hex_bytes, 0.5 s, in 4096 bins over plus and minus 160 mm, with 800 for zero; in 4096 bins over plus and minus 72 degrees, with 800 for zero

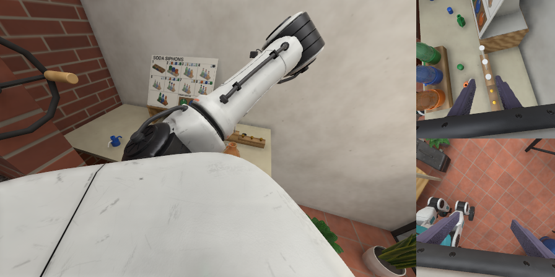R 257 234 -395, 0 100 0, 19 0 -98, 128. L 171 294 640, -39 91 17, 40 1 92, 50. Base. Head 79 38. Camera 533, 0 62 78, 100 0 0

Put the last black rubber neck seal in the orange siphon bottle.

8008008008008008000006C9B1F88E5F387CBED9C4800800800800800
